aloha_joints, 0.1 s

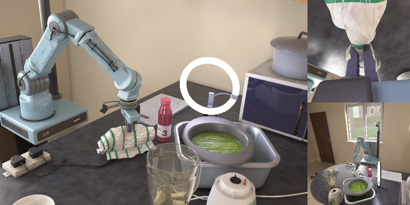R joints 4 38 12 90 -26 62 -67, 616 35 131, -1 0 -100, 87 -49 -1, 8. Torso joints 590. Camera 1324 -762 716, -54 73 -41, 80 61 3
[0.068, 0.664, 0.202, 1.569, -0.447, 1.090, -1.165, 0.11, 0.590]

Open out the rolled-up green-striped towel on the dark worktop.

[0.047, 0.623, 0.165, 1.649, -0.397, 1.035, -1.002, 0.00, 0.590]
